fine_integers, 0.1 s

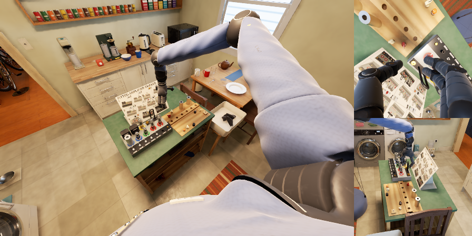R 868 -126 1072, -1 1 -100, -91 42 1, 50, tips 0 -37 177, 15 36 178, -15 36 178. Base. Head -17 49. Camera 150 -13 1722, 62 -20 -76, -29 -96 1
86835,-12551,107216,16812,-26433,-183,5008,0,-3689,17687,1517,3582,17788,-1517,3557,17803,0,0,0,-2944,8474

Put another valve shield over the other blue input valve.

90218,-18001,107262,16957,-26400,-80,5044,0,-3652,17606,1517,3570,17800,-1517,3546,17810,1,0,1,-2941,8472
